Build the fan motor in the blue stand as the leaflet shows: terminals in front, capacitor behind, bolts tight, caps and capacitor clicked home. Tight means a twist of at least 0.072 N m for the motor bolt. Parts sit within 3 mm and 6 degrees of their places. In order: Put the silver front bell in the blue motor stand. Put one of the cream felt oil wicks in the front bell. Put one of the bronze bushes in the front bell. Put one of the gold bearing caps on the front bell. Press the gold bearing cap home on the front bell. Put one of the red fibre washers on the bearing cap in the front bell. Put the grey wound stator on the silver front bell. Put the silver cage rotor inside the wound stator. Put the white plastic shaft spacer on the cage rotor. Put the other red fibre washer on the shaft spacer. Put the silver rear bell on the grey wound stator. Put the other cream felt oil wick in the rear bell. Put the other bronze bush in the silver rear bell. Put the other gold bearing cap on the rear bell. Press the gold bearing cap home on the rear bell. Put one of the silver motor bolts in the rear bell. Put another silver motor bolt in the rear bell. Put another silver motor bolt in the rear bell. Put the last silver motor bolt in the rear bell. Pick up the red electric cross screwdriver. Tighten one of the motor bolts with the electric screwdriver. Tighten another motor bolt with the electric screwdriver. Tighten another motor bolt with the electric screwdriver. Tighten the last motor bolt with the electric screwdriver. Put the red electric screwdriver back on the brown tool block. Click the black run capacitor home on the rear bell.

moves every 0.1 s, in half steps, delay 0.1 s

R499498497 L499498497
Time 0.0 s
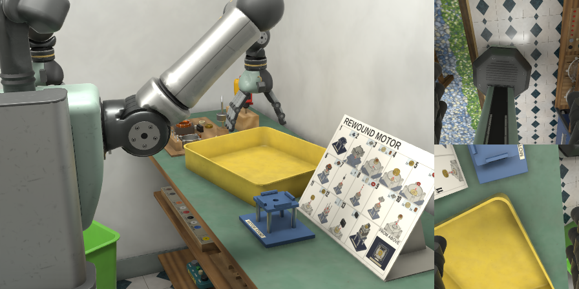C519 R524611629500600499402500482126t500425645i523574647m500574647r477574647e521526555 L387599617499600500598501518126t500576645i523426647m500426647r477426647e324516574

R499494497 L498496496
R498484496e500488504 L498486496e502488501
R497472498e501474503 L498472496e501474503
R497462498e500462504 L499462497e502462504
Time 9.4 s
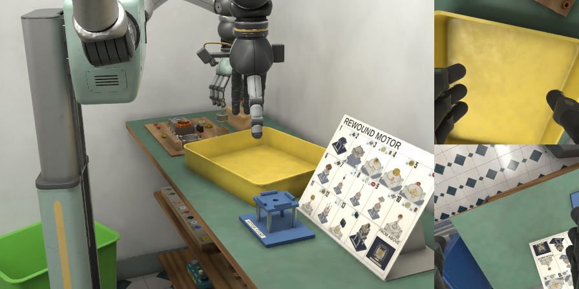C519 R513571504499600500494500600126t500425645i523574647m500574647r477574647e440485515 L506623734500600500569500573085t500553645i523450647m500450647r477450647e452531781

L441560572500434500500e411578524
L435566575502434501500e403574515
L432566576502434501500e403560508
Re503500499 L431568578500436500500e405536500
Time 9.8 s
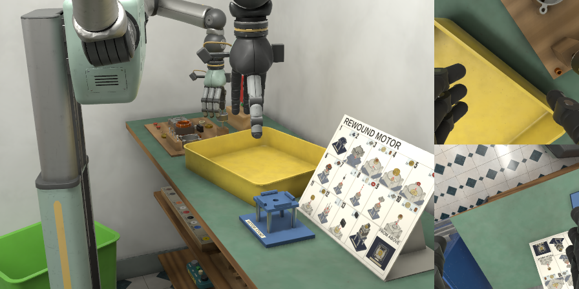C519 R513571504499600500494500600126t500425645i523574647m500574647r477574647e440485515 L493637749500600499525501597085t500553645i523450647m500450647r477450647e431547785

L430568579501440498500e411516494
L427568585503444499500
L430562579503452499500
L452544553500470500500
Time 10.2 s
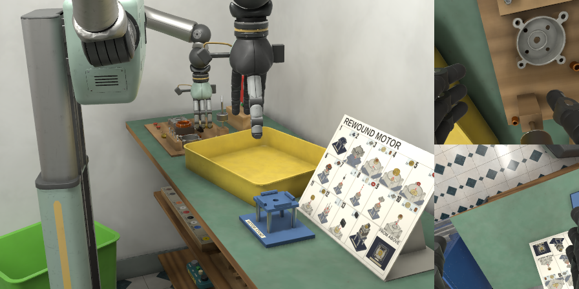C519 R513571504499600500494500600126t500425645i523574647m500574647r477574647e440486515 L479651766500600500484500599085t500553645i523450647m500450647r477450647e413549783

L467532536500482500500
L482518519
L494504503
hold
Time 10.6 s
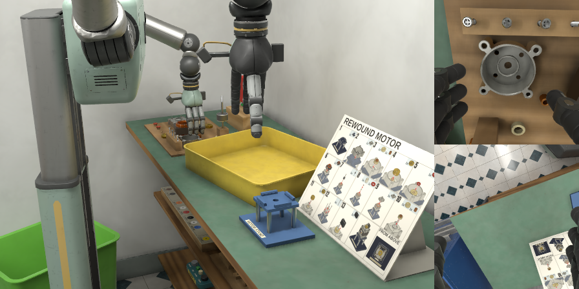C519 R513571504499600500494500600126t500425645i523574647m500574647r477574647e440485515 L473657773500600500472500596085t500553645i523450647m500450647r477450647e410549782

hold
hold
hold
hold
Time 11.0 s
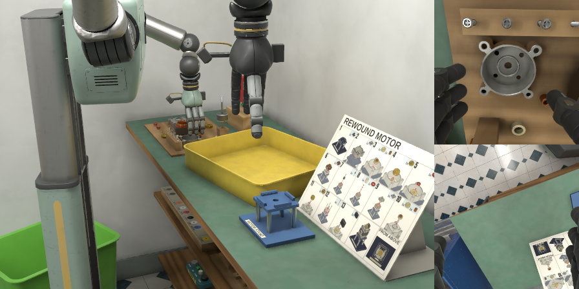C519 R513571504499600500494500600126t500425645i523574647m500574647r477574647e440486515 L473657772500600500473500596085t500553645i523450647m500450647r477450647e410549782

L498498499
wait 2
L485502498
L474504496
L479502497
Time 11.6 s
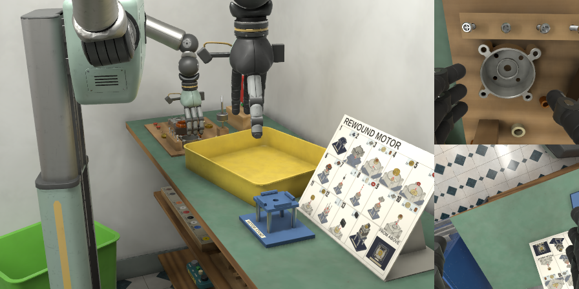C519 R514571504499600500494500600126t500425645i523574647m500574647r477574647e440486515 L471657772500600500473500596085t500553645i523450647m500450647r477450647e409549782

L492500498
hold
hold
L500514500
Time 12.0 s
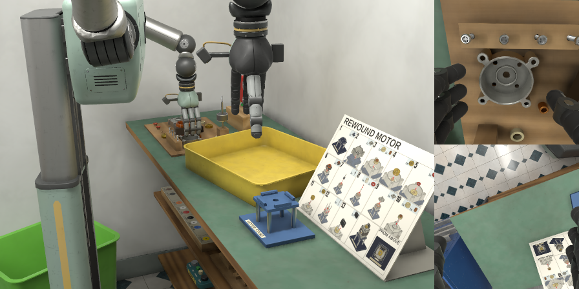C519 R513571504499600500494500600126t500425645i523574647m500574647r477574647e440486515 L470657772500600500473500596085t500553645i523450647m500450647r477450647e407549781

L497528501
L497536501
L497536501
L498530499e528490507
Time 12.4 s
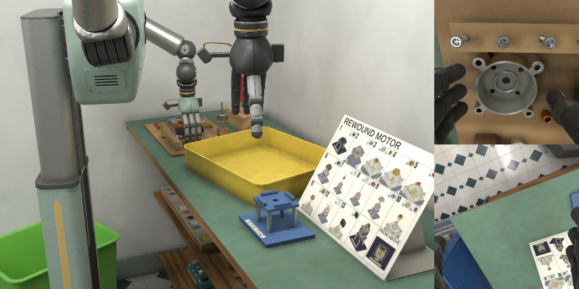C519 R513571504499600500494500600126t500425645i523574647m500574647r477574647e440486515 L470664772500600500473500596085t500553645i523450647m500450647r477450647e410549782

L498520499
L499510497
hold
L497498501
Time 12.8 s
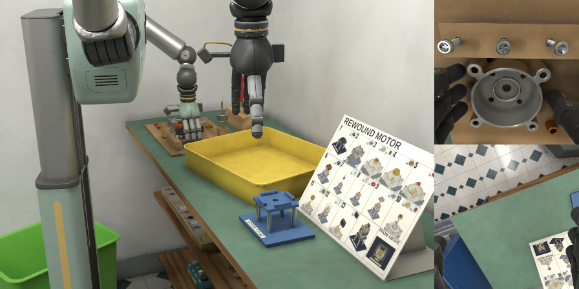C519 R514571504499600500494500600126t500425645i523574647m500574647r477574647e440485515 L470668772500600500472500596085t500553645i523450647m500450647r477450647e414548783

hold
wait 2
Lt500496500i500503500m500503500r500503500
Lt500495500i500504500m500504500r500504500
Li500504500m500504500r500504500
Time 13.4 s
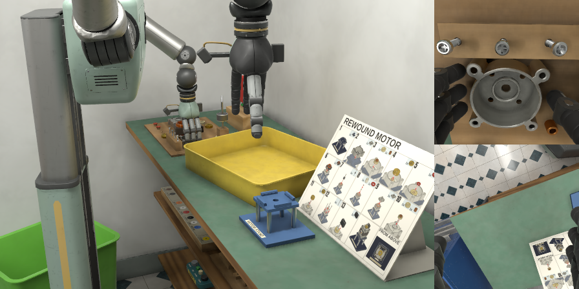C519 R513571504499600500494500600126t500425645i523574647m500574647r477574647e440485515 L470668772500600500472500596083t500551645i523451647m500451647r477451647e414548783

Lt500497500i500504500m500504500r500504500
Lt500498500i500505500m500505500r500505500
Lt500498500
Lt500497500i500505500m500505500r500505500
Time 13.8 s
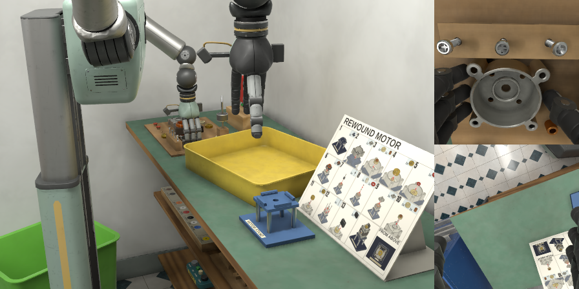C519 R513571504499600500494500600126t500425645i523574647m500574647r477574647e440485515 L470668772500600500472500596074t500548645i523456647m500456647r477456647e414548783

Lt500497500i500505500m500505500r500505500
Lt500497500i500505500m500505500r500505500
Lt500501500i500505500m500500499r500505500
Lt500500499i500500499r500500499
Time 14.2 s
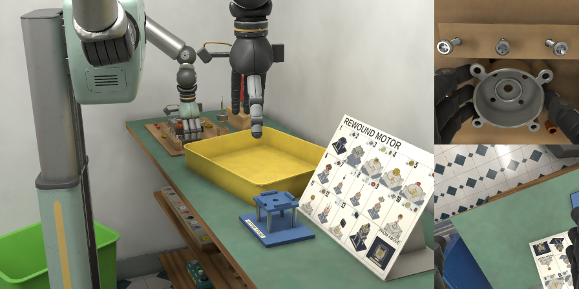C519 R513571504499600500494500600126t500425645i523574647m500574647r477574647e440485515 L470668772500600500472500596069t500547645i523460647m500459647r477461647e414548783

Lt500491499i500503499m500504499r500503499
Lt500481498i500507499m500509499r500507499
Lt500475497i500511499m500512499r500511499
L498484499t500477497i500512499r500511499
L498462499t500477497i500514499m500514499r500513499
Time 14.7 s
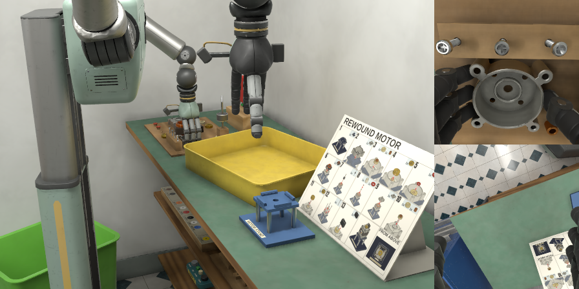C519 R513571504499600500494500600126t500425645i523574647m500574647r477574647e440486515 L470667772500600500473500596066t500544645i523460646m500460646r477462646e413548783

L498446499t500477496
L498444499
L498456499i500514498
L498478499502500501500
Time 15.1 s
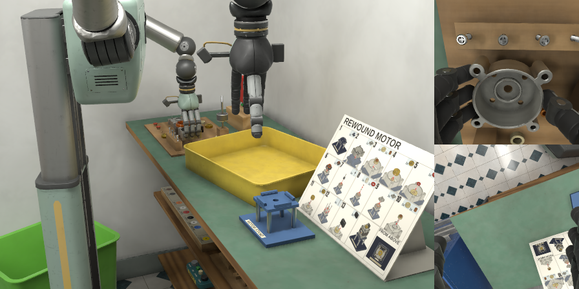C519 R513571504499600500494500600126t500425645i523574647m500574647r477574647e440485515 L470657772500600500473500596066t500544645i523460647m500460646r477463647e407547782

hold
hold
hold
L498486499
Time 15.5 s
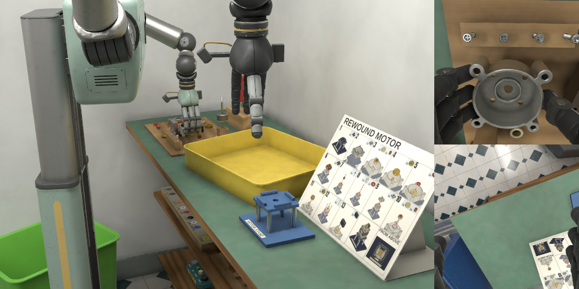C519 R514571504499600500494500600126t500425645i523574647m500574647r477574647e440485515 L470656772500600501473499596066t500544645i523460647m500460646r477463647e407547782

L498472499
L498464499
L498464499
L498476499
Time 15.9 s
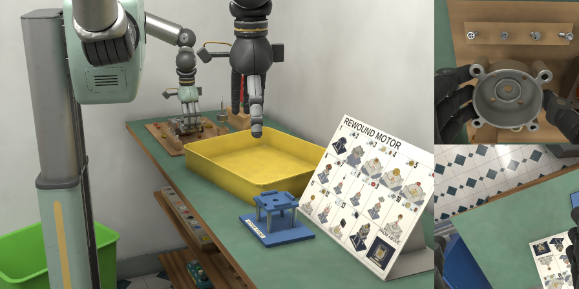C519 R513571504499600500494500600126t500425645i523574647m500574647r477574647e440485515 L470650772500600500473500596066t500544645i523460647m500460646r477463647e405546781

hold
L498498499
hold
B500499499
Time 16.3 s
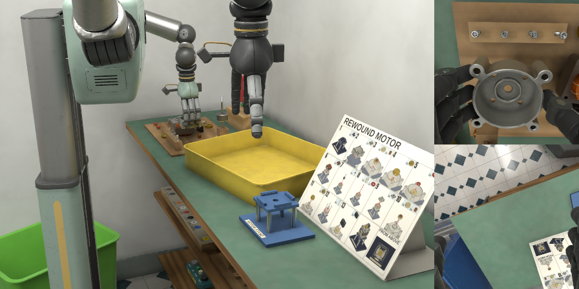C519 R513571504499600500494500600126t500425645i523574647m500574647r477574647e440485515 L470648772500600501473499596066t500544645i523460647m500460646r477463647e405546781

B501496491
B502491480
B503488476
L500494493500500500500 B502492484
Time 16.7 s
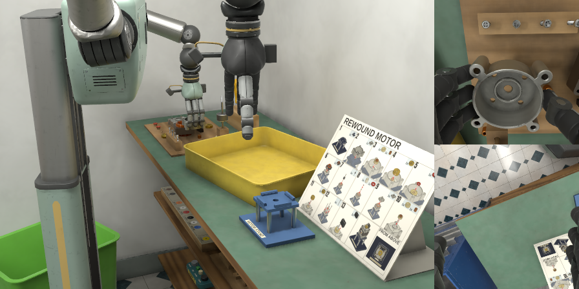C519 R509570499499600500498500600126t500425645i523574647m500574647r477574647e437485513 L476649768500600500476500597066t500544645i523460647m500460646r477463647e409546779

hold
hold
hold
hold
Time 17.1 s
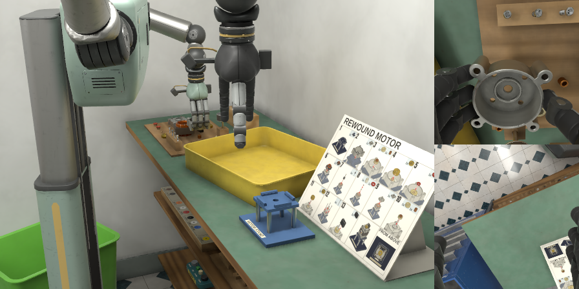C519 R507570495499600500500500600126t500425645i523574647m500574647r477574647e434485510 L478648765500600500478500598066t500544645i523460647m500460646r477463647e413546777

hold
hold
hold
hold
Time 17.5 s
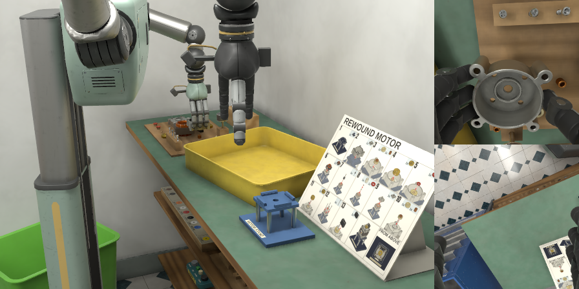C519 R507571495499600500500500600126t500425645i523574647m500574647r477574647e434485510 L478648764500600500478500598066t500544645i523460647m500460646r477463647e414546778

hold
L499482497
L506468490
Re500500500 L523464469e526488506
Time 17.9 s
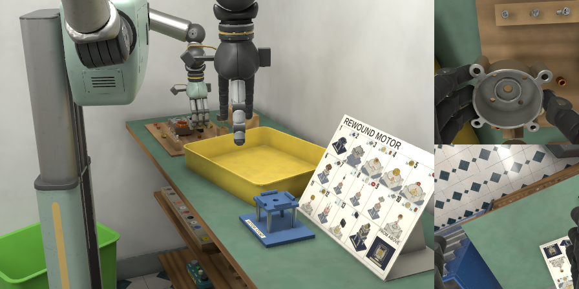C519 R507570495499600500500500600126t500425645i523574647m500574647r477574647e434485510 L479645764500600500478500598066t500544645i523460647m500460646r477463647e413546778

Re500500500 L540466447500498500500e556484512
L558468425e583494516
L569470411500498500500
L576474406500498500500
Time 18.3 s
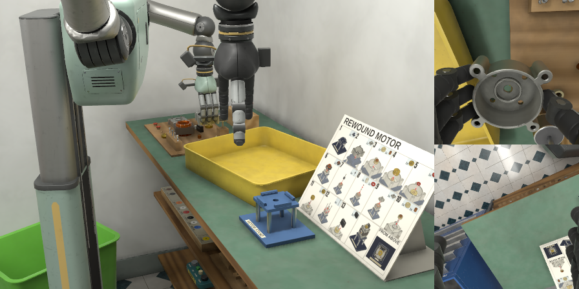C519 R507571495499600500500500600126t500425645i523574647m500574647r477574647e434485510 L491639749500600500477500597066t500544645i523460647m500460646r477463647e430544780

L578474400
L578474400500498500500
L575478400500496500500
L573480399498496499500e633488462
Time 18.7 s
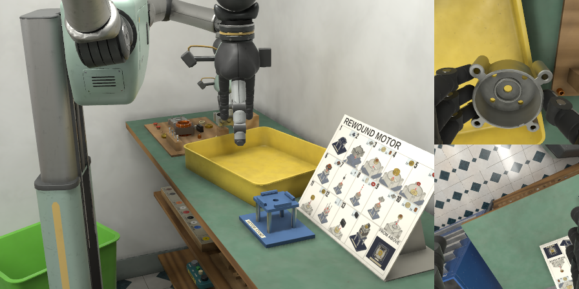C519 R507571495499600500500500600126t500425645i523574647m500574647r477574647e434485510 L506634730500600501476499597066t500544645i523460647m500460646r477463647e452546778

Re503502499 L572482394498496499500e634462446
L568482392e631440431
L560486389500498500500e622432419
L555488386498496499500e609444409
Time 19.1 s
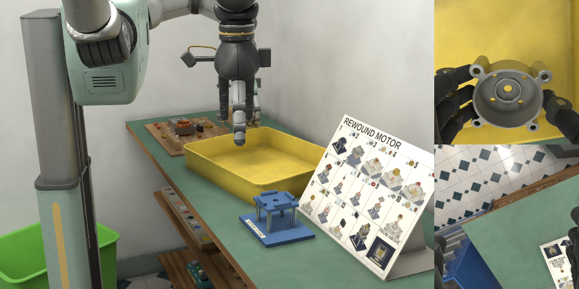C519 R507571495499600500500500600126t500425645i523574647m500574647r477574647e434485510 L523631704500600500473500596065t500544645i523460647m500460646r477463647e487535762

L547492384498496499500e597470402
L540496380e589488397
L533500378498498499500e579480389
L527502375498496499500e571482384
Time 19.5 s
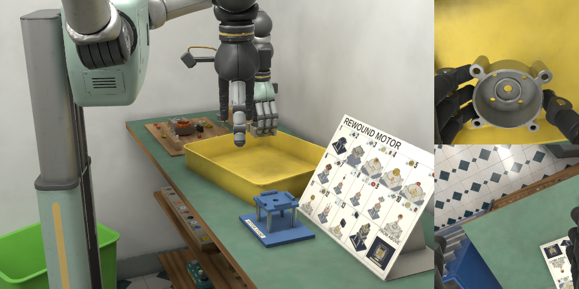C519 R507571495499600500500500600126t500425645i523574647m500574647r477574647e434486510 L532630681500600500471500596065t500544645i523460647m500460646r477463647e502531746

L519506377e559500388
L510510376498498499500e550514388
L505512373498496499500e542518385
L499516376e532520387
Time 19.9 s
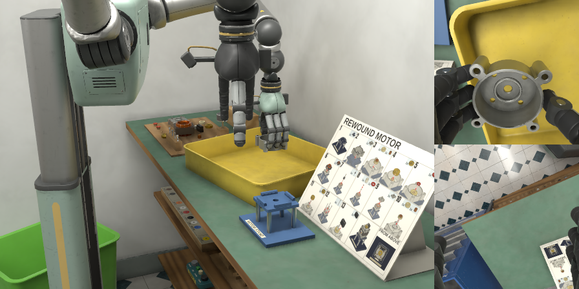C519 R507571494499600500500500600126t500425645i523574647m500574647r477574647e434486510 L536633651500600500468500595066t500544645i523461647m500460646r477463647e518530715

L494516376498498499500e523524381
L491516377500496500500e515526384
L490518378e505526380
L489518380498498499500e496524381
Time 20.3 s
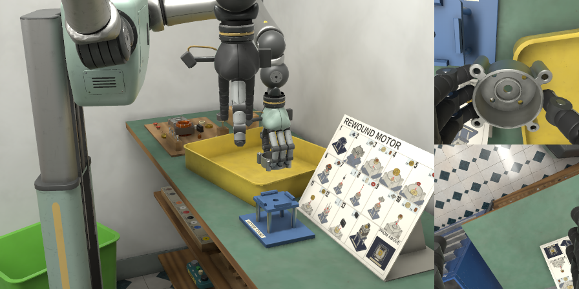C519 R507571494499600500500500600126t500425645i523574647m500574647r477574647e434486510 L535637623500600501466499594066t500544645i523460647m500460646r477463647e521536688

L489518389e487522388
L492514407
L492508430
L493504456
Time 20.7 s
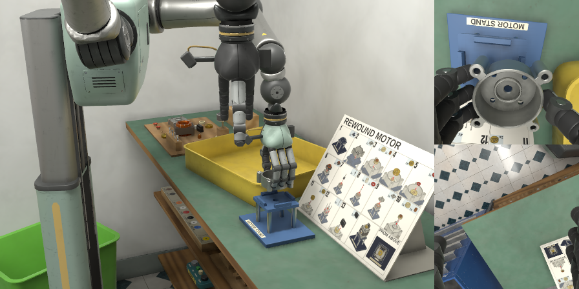C519 R507571494499600500500500600126t500425645i523574647m500574647r477574647e434485510 L534641602500600501465499594066t500544645i523461647m500460646r477463647e518540668

L496502475498498499500
L499500490
hold
hold
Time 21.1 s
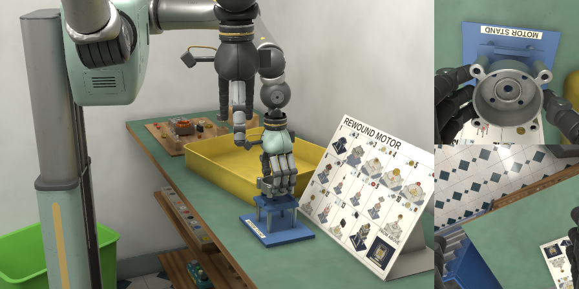C519 R507571495499600500500500600126t500425645i523574647m500574647r477574647e434485510 L534642598500600500464500593066t500544645i523460647m500460646r477463647e517541664

hold
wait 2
L497496505
hold
L497498505
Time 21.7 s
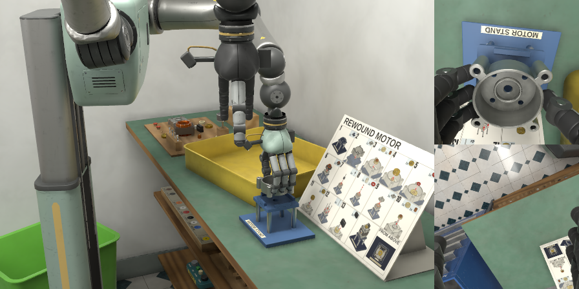C519 R507571494499600500500500600126t500425645i523574647m500574647r477574647e434485510 L534641599500600500464500593066t500544645i523460647m500460646r477463647e517541665

hold
hold
L498506503500502500500
L500516504
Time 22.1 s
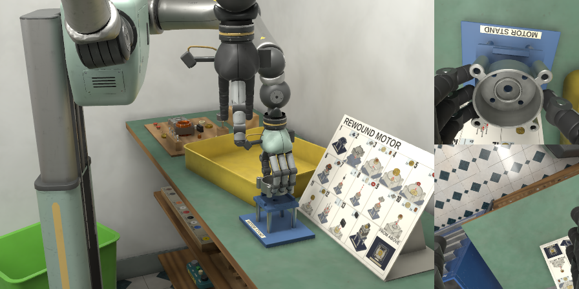C519 R507571494499600500500500600126t500425645i523574647m500574647r477574647e434485510 L534642599500600500465500594066t500544645i523460647m500460646r477463647e517541665

L501522505500502500500m500515497r500511498
L501522503
L499518502
L496512502
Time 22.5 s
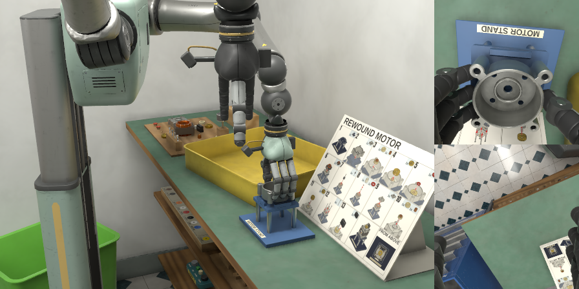C519 R507571495499600500500500600126t500425645i523574647m500574647r477574647e434485510 L534647599500600500466500594065t500544645i523461647m500461646r477463647e516545664

L498504503
L498500503
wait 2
Lt500480498i500510500m500512499r500504500
Lt500493503i500496502m500501503r500491502
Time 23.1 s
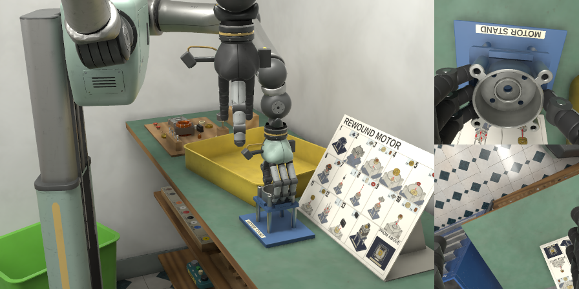C519 R507571494499600500500500600126t500425645i523574647m500574647r477574647e434485510 L534648599500600500466500594065t500544645i523460647m500460646r477463646e516545664

Lt500512505i500464498m500483504r500459498
Lt500526502i500447488m500475502r500444488
Lt500529499i500447482m500472498r500454487
Lt500522497i500467483m500480497r500470483
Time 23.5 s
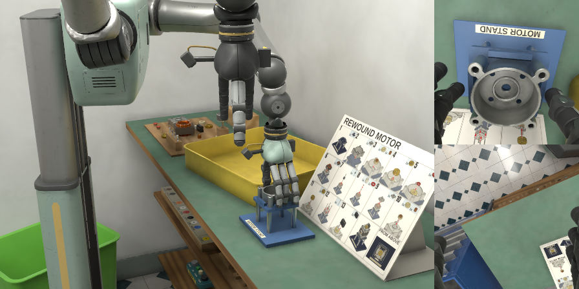C519 R507571495499600500500500600126t500425645i523574647m500574647r477574647e434485510 L534648599500600500466500594107t500562649i523412640m500437649r477412640e516545664

Lt500512497m500489497
Lt500508497i500495495
Lr500494494
L496488502t500499499m500503500r500496496
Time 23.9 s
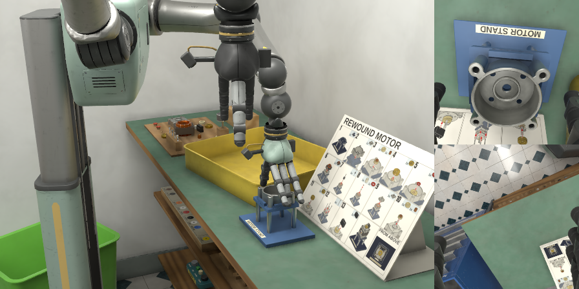C519 R507571494499600500500500600126t500425645i523574647m500574647r477574647e434485510 L534648599500600500466500594126t500574646i523400632m500426647r477401633e516545664

L497468501t500494499m500507500
L499456509t500491500m500509500
L499454521t500490499m500510499
L503460541500498500500t500491500m500510500
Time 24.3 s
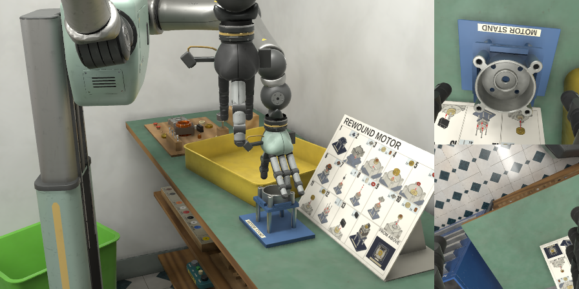C519 R507571494499600500500500600126t500425645i523574647m500574647r477574647e434485510 L534640601500600500466500594112t500566645i523402633m500436647r477402633e517541667

L505466570500496500500t500492500m500511500r500495496e514468564
L509476598500494500500t500493500m500511500
L512480618500494500500t500494500m500512500
L514482626500492500500t500494499m500511500
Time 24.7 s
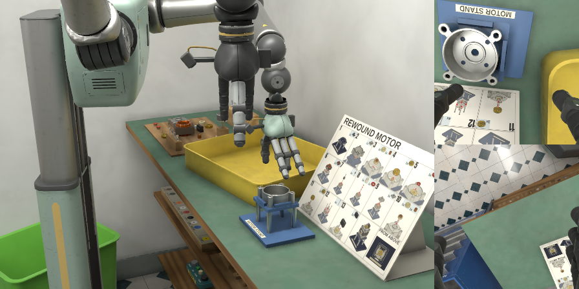C519 R507571495499600500500500600126t500425645i523574647m500574647r477574647e434486511 L537635620501600500462500592090t500558646i523402633m500449647r477399631e521535687

L514486629500492500500t500493499m500511500
L513490628502490501500t500492499m500512500e489484605
L513492628502490501500t500491500m500512500e481484607
L512492625500490500500t500491500m500512500e474490603
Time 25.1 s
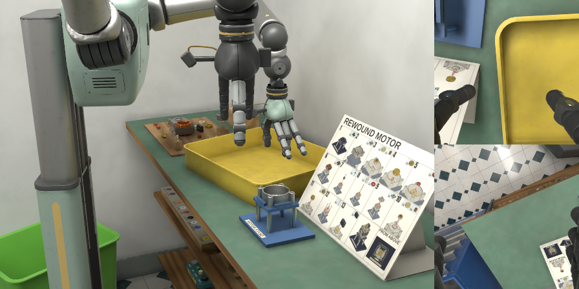C519 R507571495499600500500500600126t500425645i523574647m500574647r477574647e434486510 L540632647500600500456500590069t500550645i523402633m500463647r477398630e518532712

L513494631500488500500t500491500m500512500e466492605
L513492631500488500500t500491500m500505500e460492595
L511494632502488501500t500491500m500505500e456496590
L507496630502488501500t500490500m500503500e452498585
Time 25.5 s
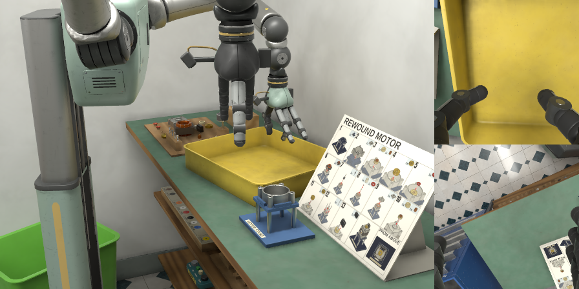C519 R507571495499600500500500600126t500425645i523574647m500574647r477574647e434486510 L543631675500600500448500585050t500540645i523402633m500472647r477398630e510530734

L502496631500488500500t500489500e444498583
L496498630500488500500t500495500
L490500631500486500500t500495499i500497497m500510498r500501500
L485502628500486500500t500499500i500496496m500501500r500499499
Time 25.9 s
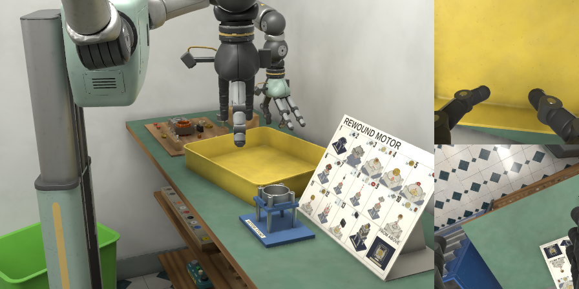C519 R507571495499600500500500600126t500425645i523574647m500574647r477574647e434486510 L543631703500600499440501580038t500532645i523402633m500476647r477399631e496531753

L478504631503486499500t500496500m500499500e429504565
L472506627503486499500t500495500
L467506622500488500500t500497499m500503499
L459508625500486500500t500491497i500498498m500515495r500501500
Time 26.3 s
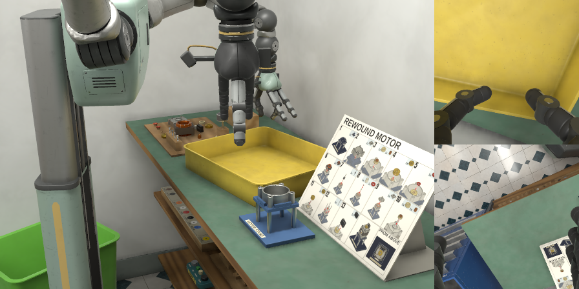C519 R507571495499600500500500600126t500425645i523574647m500574647r477574647e434486510 L537633731500600499432501573034t500528645i523402634m500476646r477399631e479534767

L454512621502486501500t500498500i500493494m500498500r500497497
L449514618502486501500
L445514616501486498500i500494494r500496496e423516529
L440514613501488498500i500498498m500496501r500496496e422522526
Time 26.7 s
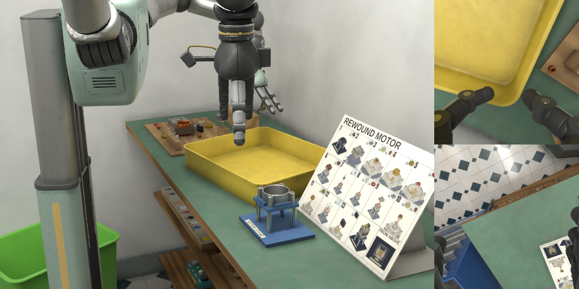C519 R507571495499600500500500600126t500425645i523574647m500574647r477574647e434486510 L527636757500600499425500566032t500526644i523397629m500476646r477400632e461538776

L438514610500488500500e427528517
L434518612502486501500
L439516608503488499500r500496496
L436516609502488501500
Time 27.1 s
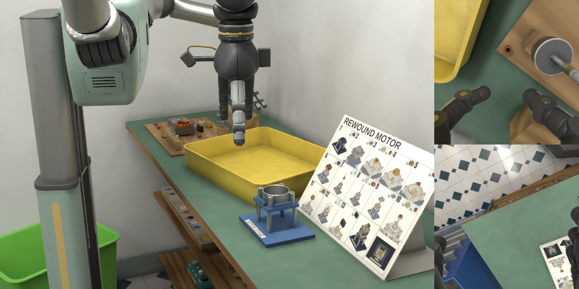C519 R507571495499600500500500600126t500425645i523574647m500574647r477574647e434486510 L514639781500600500419500558033t500526645i523397629m500475646r477401632e445545779

L435516610500488500500
L436516609501490498500
L436518609503490499500
L439518608502490501500
